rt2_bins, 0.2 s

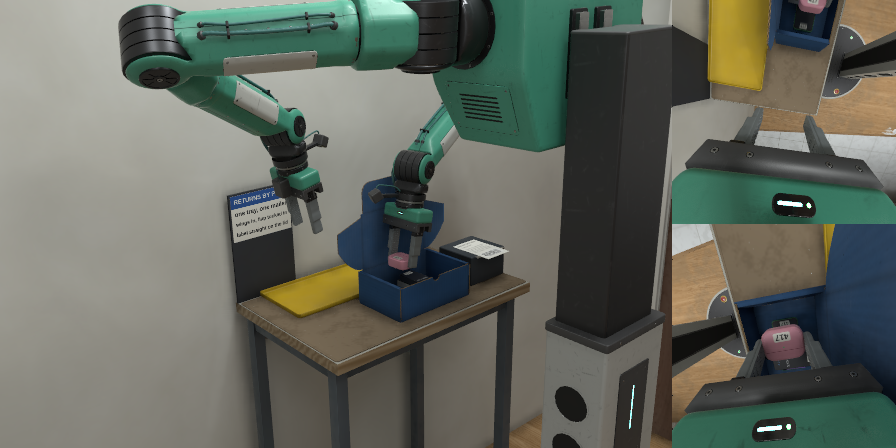R 365 37 113, -2 20 -98, 100 1 -1, 55. L 391 274 249, 1 -21 -98, -100 0 -1, 60. Base. Camera -746 1044 699, 76 -57 -32, -61 -79 -4

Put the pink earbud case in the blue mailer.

0 128 128 109 128 128 128 135 128 128 128 128 128 128 115 128 128 128
